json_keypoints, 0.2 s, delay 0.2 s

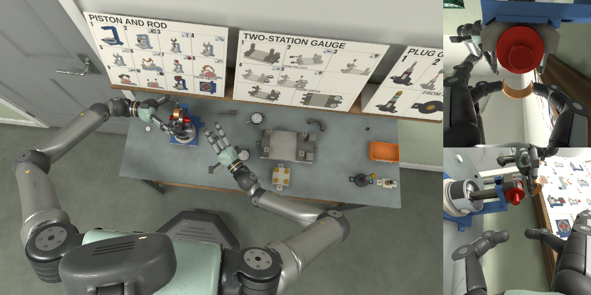R 524 -56 183, 70 71 3, 2 -6 100, 22, tips 0 -21 129, 23 98 133, 0 19 131, -23 103 129. L 573 68 239, -1 -100 1, 100 -1 4, 43, tips 0 32 129, 23 -78 145, 0 -28 130, -23 -84 143. Base. Camera 165 -145 1307, 27 3 -96, 12 -99 0
{"right": {"points": [440.5, -141.9, 179.8, 524.0, -55.1, 161.7, 525.0, -57.6, 204.0], "thumb": [0.0, -21.1, 128.7], "index": [23.0, 97.9, 133.3], "middle": [0.0, 19.0, 130.7], "ring": [-23.0, 102.5, 129.3]}, "left": {"points": [574.9, 187.7, 238.2, 604.9, 67.4, 240.7, 542.0, 68.1, 238.2], "thumb": [0.0, 32.3, 128.9], "index": [23.0, -77.9, 145.2], "middle": [0.0, -28.4, 129.7], "ring": [-23.0, -83.8, 143.2]}, "base": [0.0, 0.0, 0.000]}

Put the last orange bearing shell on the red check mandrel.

{"right": {"points": [433.7, -127.9, 208.5, 518.4, -45.6, 178.7, 528.6, -52.3, 219.5], "thumb": [0.0, -21.7, 128.2], "index": [23.0, 102.7, 129.4], "middle": [0.0, 19.2, 131.0], "ring": [-23.0, 102.5, 129.4]}, "left": {"points": [574.9, 187.7, 238.3, 597.3, 67.4, 240.5, 549.5, 68.0, 238.6], "thumb": [0.0, 26.5, 127.3], "index": [23.0, -77.6, 145.4], "middle": [0.0, -19.6, 126.9], "ring": [-23.0, -88.5, 139.9]}}
